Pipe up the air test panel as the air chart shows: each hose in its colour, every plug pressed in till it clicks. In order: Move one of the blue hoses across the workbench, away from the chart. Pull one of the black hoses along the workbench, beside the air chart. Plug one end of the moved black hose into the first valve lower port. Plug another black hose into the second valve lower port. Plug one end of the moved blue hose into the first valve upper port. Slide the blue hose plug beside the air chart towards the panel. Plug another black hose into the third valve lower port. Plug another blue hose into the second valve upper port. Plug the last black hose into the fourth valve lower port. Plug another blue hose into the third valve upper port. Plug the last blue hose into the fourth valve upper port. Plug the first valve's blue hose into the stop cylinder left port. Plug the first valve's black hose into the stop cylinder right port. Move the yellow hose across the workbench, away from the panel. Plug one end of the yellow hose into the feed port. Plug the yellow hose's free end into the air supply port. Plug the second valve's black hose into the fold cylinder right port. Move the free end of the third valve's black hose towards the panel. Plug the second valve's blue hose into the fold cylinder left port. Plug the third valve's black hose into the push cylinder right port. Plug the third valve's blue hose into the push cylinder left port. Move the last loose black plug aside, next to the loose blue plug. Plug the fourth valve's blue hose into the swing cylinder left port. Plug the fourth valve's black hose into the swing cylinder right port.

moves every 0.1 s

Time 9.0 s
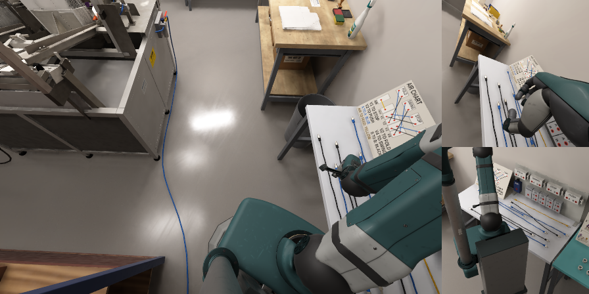C564 R625680315509599511569486571013t517527607i517567608m506543574e595545278

R507453491490502508500
R504465491493502506500
R502477493495501504500
R501489496
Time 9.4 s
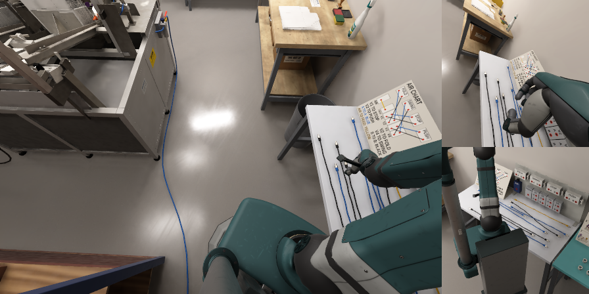C564 R626664311500600500572500570013t517527607i518567608m506543574e581532262

hold
hold
hold
B501500500
B508500499
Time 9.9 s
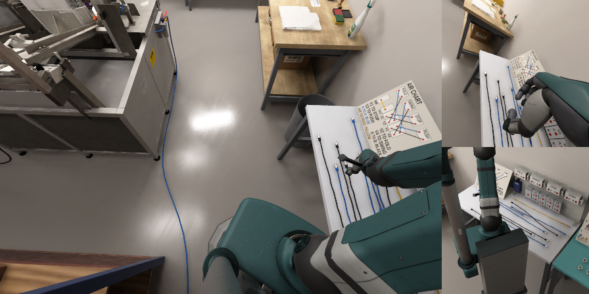C564 R626664311500600500572500570013t517527607i518567608m506543574e581532261

B520500496
B534500493
B546500490
B555499488
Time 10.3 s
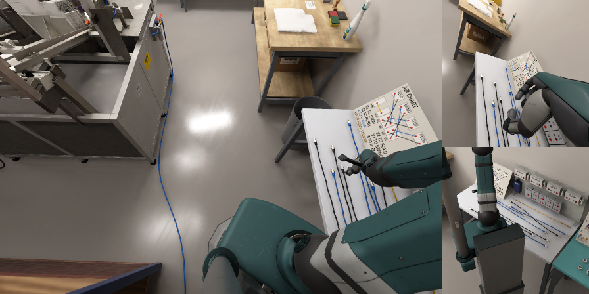C564 R626664311500600500572500570013t517527607i518567608m506543574e581532261

B561499486
B564499487
B564499487
B560499487
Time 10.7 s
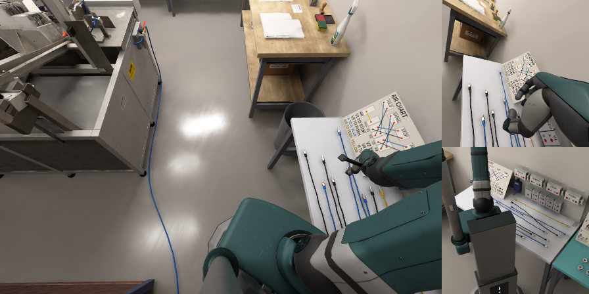C564 R626664311500600500572500570013t517527607i518567608m506543574e581532261

B553500489
B543500492
B532500493
B518500495
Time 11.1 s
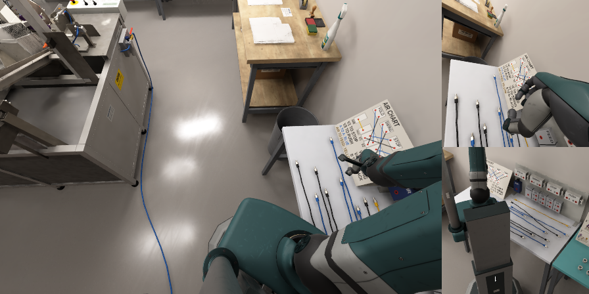C564 R626664311500600500571500570013t517527607i518567608m506543574e580532261

B506500496
B500500491
B499500482
B500500471
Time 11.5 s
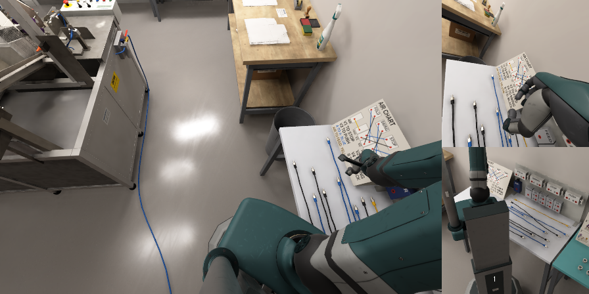C564 R627663311500600500572500570013t517527607i518567608m506543574e581532262

R502501501 B500500461
B500500452
B500500444
B500500437
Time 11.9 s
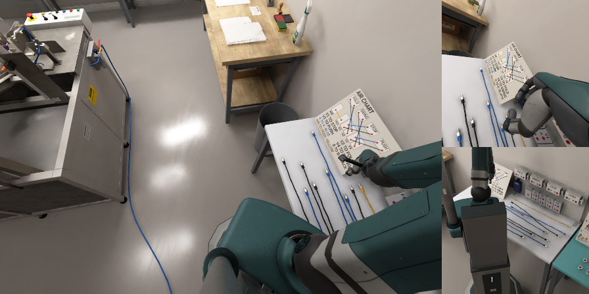C564 R626664311500600500572500570013t517527607i518567608m506543574e582532260

B500500431
R501500500 B500500425
R501500499500501500500 B500500421
B500500418
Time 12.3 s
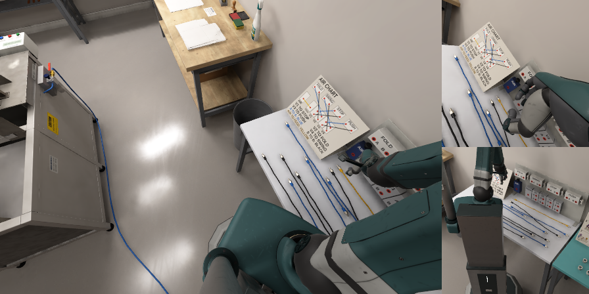C564 R627664310500600500572500570013t517527607i518567608m506543574e582532260

B500500417
R500500500500500500500 B500500417
B500500419
B500500421
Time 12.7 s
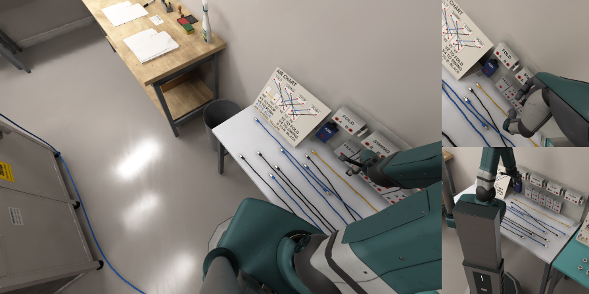C564 R627664310500600500572500569013t517527607i518567608m506543574e581532261

B500500425
B500500430
B500500436
R500500500 B500500443
